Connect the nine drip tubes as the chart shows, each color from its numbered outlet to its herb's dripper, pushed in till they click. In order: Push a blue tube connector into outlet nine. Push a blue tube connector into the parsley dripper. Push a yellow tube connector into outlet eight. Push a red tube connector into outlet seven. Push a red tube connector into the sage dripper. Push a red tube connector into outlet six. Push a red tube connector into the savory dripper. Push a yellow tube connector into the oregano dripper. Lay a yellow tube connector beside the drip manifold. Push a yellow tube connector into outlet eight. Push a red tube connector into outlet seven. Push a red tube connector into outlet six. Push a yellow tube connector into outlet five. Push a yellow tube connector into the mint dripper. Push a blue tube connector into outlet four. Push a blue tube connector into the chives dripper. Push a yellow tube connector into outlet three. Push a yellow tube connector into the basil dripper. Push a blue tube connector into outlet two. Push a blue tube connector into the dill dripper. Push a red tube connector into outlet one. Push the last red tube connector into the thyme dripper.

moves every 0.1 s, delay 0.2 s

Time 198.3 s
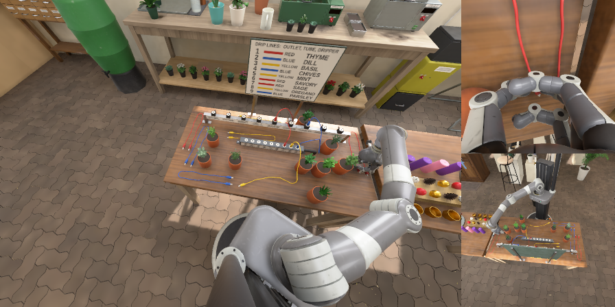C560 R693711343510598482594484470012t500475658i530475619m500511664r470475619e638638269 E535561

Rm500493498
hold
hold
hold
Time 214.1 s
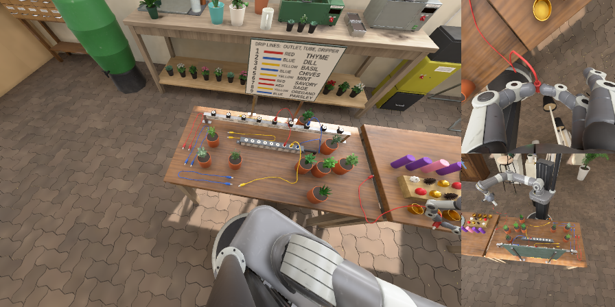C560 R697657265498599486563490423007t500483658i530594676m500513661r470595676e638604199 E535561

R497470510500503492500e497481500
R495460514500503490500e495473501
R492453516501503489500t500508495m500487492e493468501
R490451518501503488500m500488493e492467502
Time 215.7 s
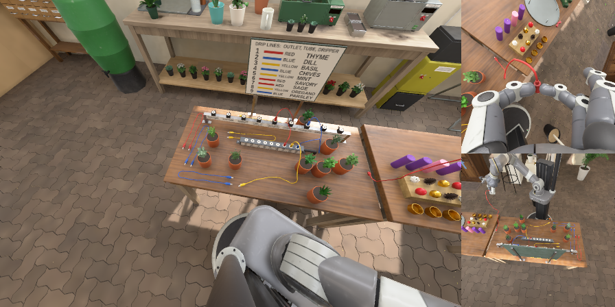C560 R676587292560579488532462413006t500483659i530594677m500512661r470595677e620556205 E535561

R481463515503502488500r500501500e480477510
R479463515503502487500e479477511
R477463516504502487500e478478511
R475464516504501487500e477479511
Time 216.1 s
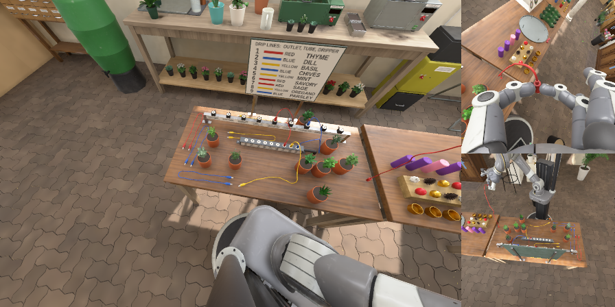C560 R668570299573567489522460411006t500483659i530594676m500512660r470594676e611546210 E535561

R472465517504500487500e476480511
R470467518504500487500e477482511
R466473519504498489500e479485510
R463480521503495491500t500508495m500487492e482488508
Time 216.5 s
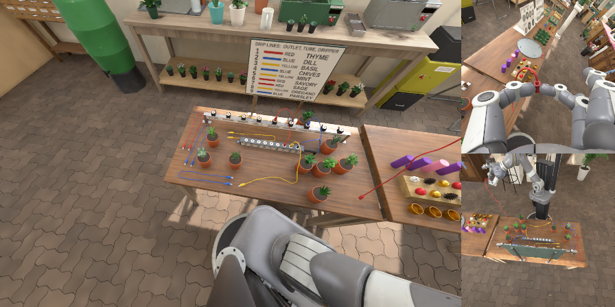C560 R657554306585552491513463408006t500483659i530594676m500512660r470594677e601536214 E535561

R460487521502493492500m500488493e486491507
R458492522502492493500e490493506
R457495521502491494500
R456496519502490494500
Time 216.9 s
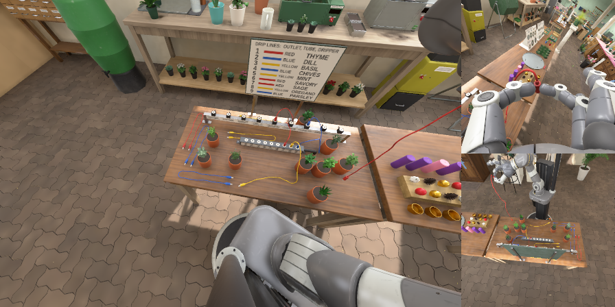C560 R640546316592540500516465408006t500483659i530594676m500512660r470594677e593530218 E535561

R455497516502490494500
R455497515502490494500
R454497513502490494500t500509495m500486492
R453498511502490494500m500487493e496497506
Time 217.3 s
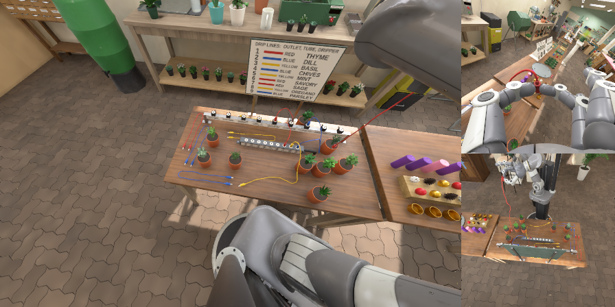C560 R620544324594531515526466410006t500483659i530594676m500512660r470594677e589528220 E535561

R453499509503490494500t500508495m500488493e504500511
R454500510504489495500t500509495m500486492e504500512
R457501513504489497500t500511493m500484490e501499513
R459501515505489499500t500512492m500481488e500498515
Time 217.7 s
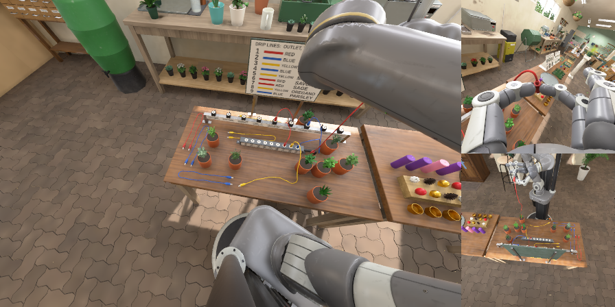C560 R599543329593521531537466413006t500483659i530594676m500512661r470594677e587527223 E535561

R460501518507489502500t500514491m500479486e504500519
R462501519507489504500t500512492m500481488e505501522
R462502519507489505500t500514492m500479487e503500520
R461502518507489506500t500515490m500477485e504501522
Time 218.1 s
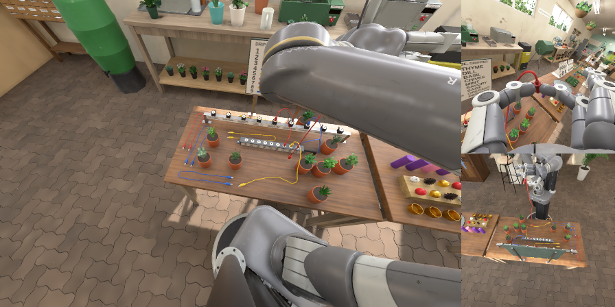C560 R581544336586517548551474418006t500483659i530594676m500512660r470594677e588526230 E535561

R460502515506489506500t500516490m500476484e502501521
R460502513506489505500e501501521
R459501511506489505500e501502521
R459502510505489506500t500516489e497501517
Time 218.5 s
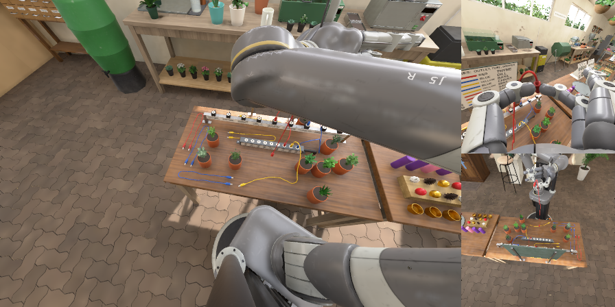C561 R563545344576518562565487425006t500483659i530594676m500512660r470594677e588526239 E535561

R460502508504489506500e494499512
R463501506504490505500e496499514
R472501503503493504500e500502517
R482501503502495503500
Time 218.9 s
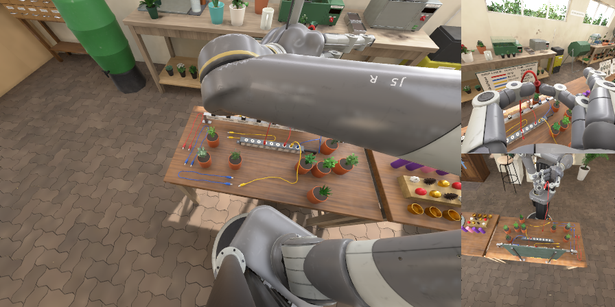C560 R543545349563519576577499436006t500483659i530594676m500512660r470594677e585525248 E535561

R492501502t500515490m500479487
Rt500512492i500498501m500484491r500497501
Rt500508494i500497501m500490494
Ri500498501r500498500
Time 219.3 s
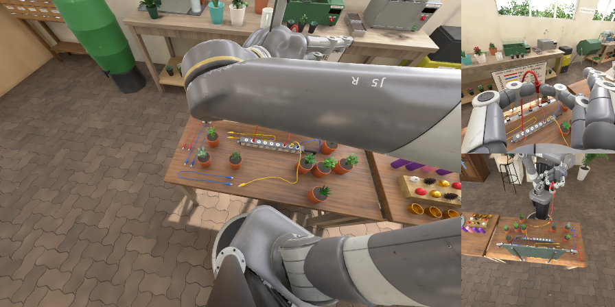C560 R538546350559519578580502439006t500483659i530594677m500512660r470594677e585526251 E535561

Ri500500499r500501500
R500499499i500502499m500489494r500502499
hold
hold
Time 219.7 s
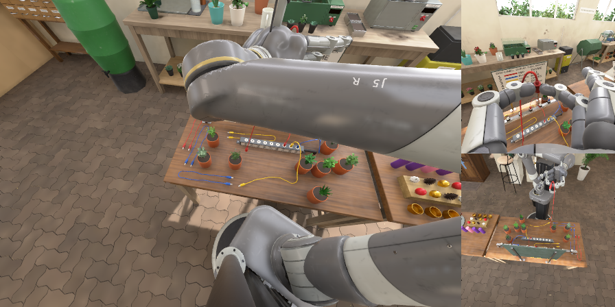C560 R538546350559519579580502440006t500483658i530592677m500513661r470593677e585526251 E535561

R500500500
hold
hold
hold
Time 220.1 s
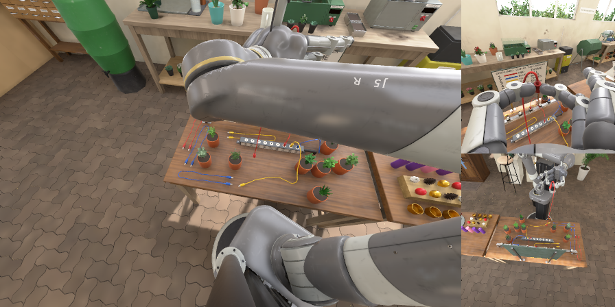C560 R538546349559519579580502440006t500483658i530594676m500513661r470594677e585526251 E535561

hold
hold
hold
hold
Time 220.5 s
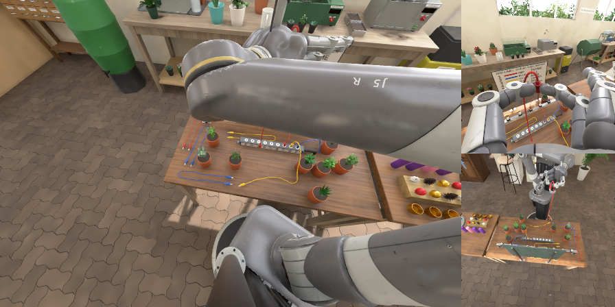C560 R538546349559519579580502440006t500483658i530594676m500513661r470594677e585526251 E535561

hold
hold
hold
hold
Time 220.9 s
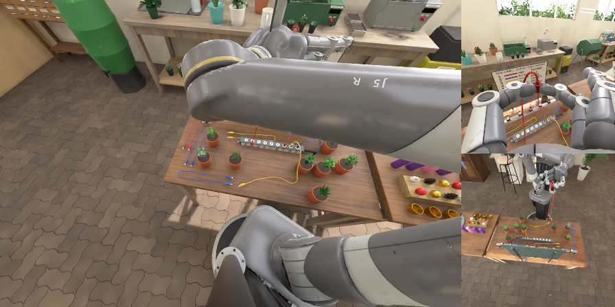C560 R538546349559519579580502440006t500483658i530594676m500513661r470594677e585526251 E535561

hold
hold
hold
hold
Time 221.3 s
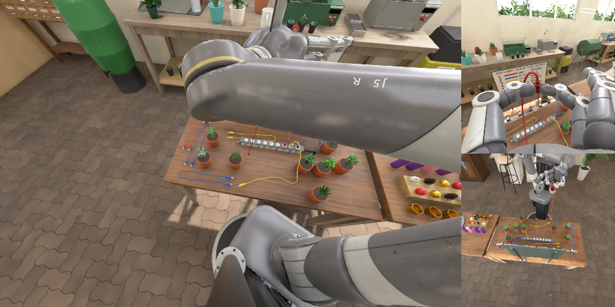C560 R538546349559519579580502440006t500483658i530594676m500513661r470594677e585526251 E535561

Rt500507496m500488492r500501500
hold
hold
hold
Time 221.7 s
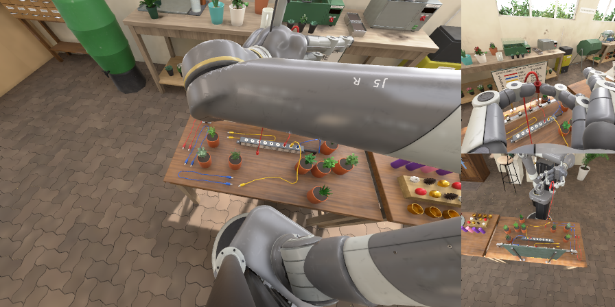C560 R538546349559519579580502440006t500483658i530594676m500513661r470594676e585526251 E535561

hold
hold
hold
hold
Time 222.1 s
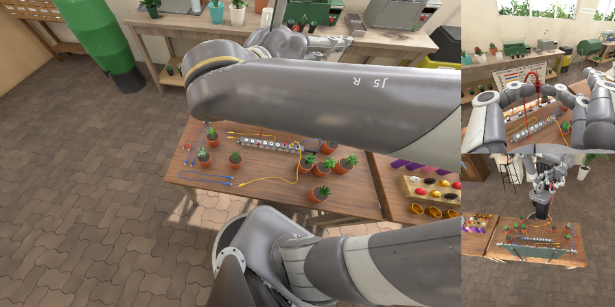C560 R538546349559519579580502440006t500483658i530594676m500513661r470595676e585526251 E535561

hold
hold
hold
hold
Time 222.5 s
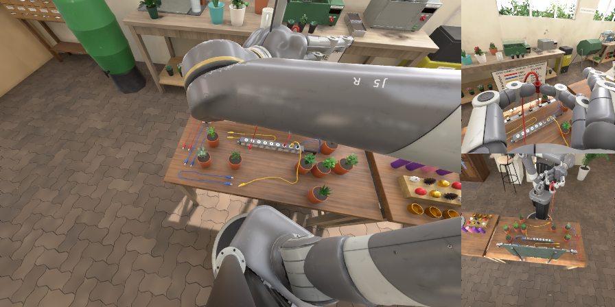C560 R538546349559519579580502440006t500483658i530594676m500513661r470595676e585526251 E535561

hold
hold
hold
hold
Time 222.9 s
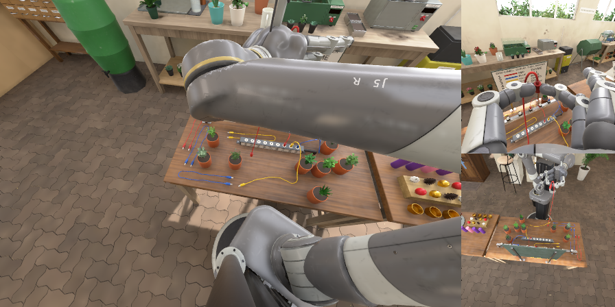C560 R538546349559519579580502440006t500483658i530594676m500513661r470595676e585526251 E535561

hold
hold
hold
hold
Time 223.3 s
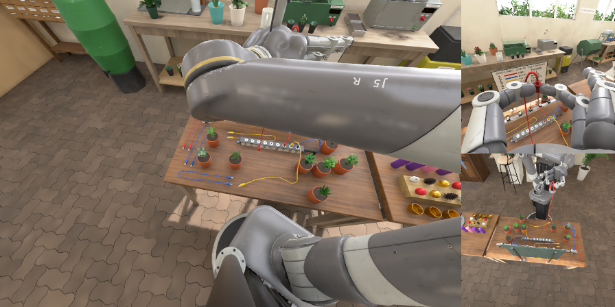C560 R538546349559519579580502440006t500483658i530594676m500513661r470595676e585526251 E535561

hold
hold
hold
hold
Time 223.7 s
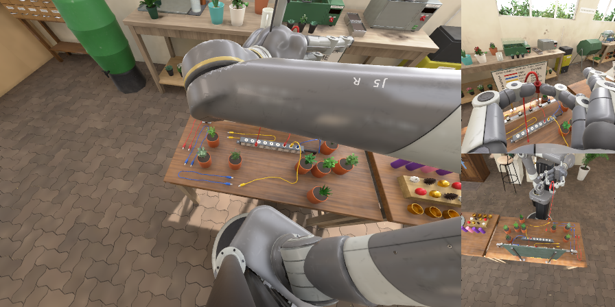C560 R538546349559519579580502440006t500483658i530594676m500513661r470595676e585526251 E535561

hold
hold
hold
Rt500506497m500487492
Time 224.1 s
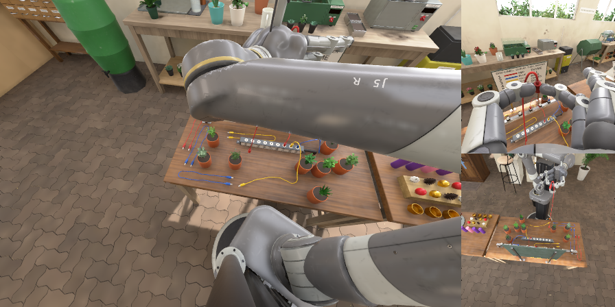C560 R538546349559519579580502440006t500483658i530594676m500513661r470595676e585526251 E535561

hold
hold
hold
hold
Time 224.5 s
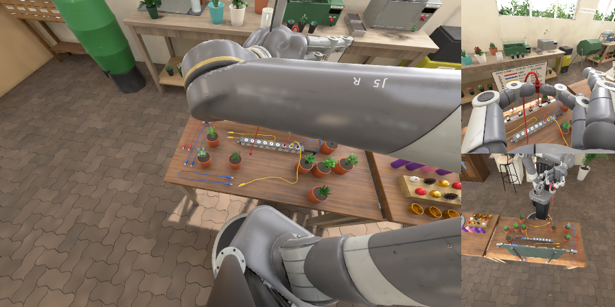C560 R538546349559519579580502440006t500483659i530594676m500512660r470595676e585526251 E535561

hold
hold
hold
hold
